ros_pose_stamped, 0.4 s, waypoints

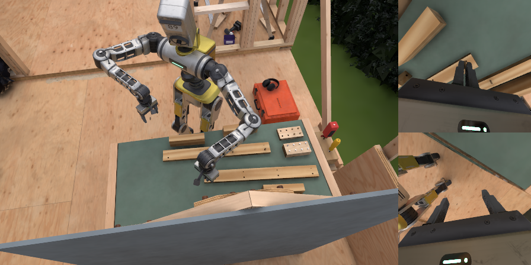R 343 -47 130, 0 0 -100, 99 -11 0, 78. L 467 437 148, 0 0 -100, -12 -99 0, 6. Base. Camera 829 715 1317, -40 -34 -85, -59 80 -4
right_pose: {position: {x: 0.3434, y: -0.0468, z: 0.1303}, orientation: {x: 0.743, y: 0.669, z: -0.001, w: 0.001}}
right_gripper: {position: 0.0775}
left_pose: {position: {x: 0.4670, y: 0.4367, z: 0.1477}, orientation: {x: -0.998, y: 0.058, z: -0.001, w: 0.002}}
left_gripper: {position: 0.0060}
base: {forward: 0.0000, left: 0.0000, turn_left: 0.000}

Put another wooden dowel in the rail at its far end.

right_pose: {position: {x: 0.3436, y: -0.0472, z: 0.1303}, orientation: {x: 0.743, y: 0.669, z: 0.000, w: 0.001}}
left_pose: {position: {x: 0.4643, y: 0.2834, z: 0.1102}, orientation: {x: -0.984, y: -0.178, z: -0.003, w: 0.001}}
left_gripper: {position: 0.0000}
